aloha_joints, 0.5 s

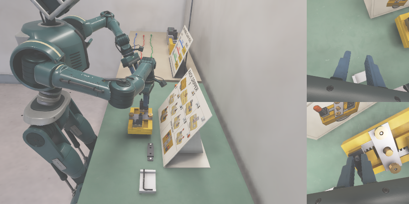R joints 80 16 -88 94 -99 89 92, 432 -7 109, -1 0 -100, -25 -97 0, 14. L joints 101 71 -110 140 -115 61 45, 377 203 160, 41 -22 -89, -50 -87 -2, 29. Torso joints 422. Base. Camera 435 -957 705, 3 85 -53, 100 -1 5
[1.760, 1.245, -1.921, 2.448, -2.013, 1.067, 0.788, 0.26, 1.394, 0.280, -1.544, 1.632, -1.735, 1.559, 1.600, 0.13, 0.422, 0.000, 0.000, 0.000]

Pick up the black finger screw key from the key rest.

[1.760, 1.245, -1.921, 2.448, -2.013, 1.067, 0.788, 0.26, 1.479, 0.428, -1.497, 1.746, -1.658, 1.694, 1.782, 0.25, 0.422, 0.000, 0.000, 0.000]
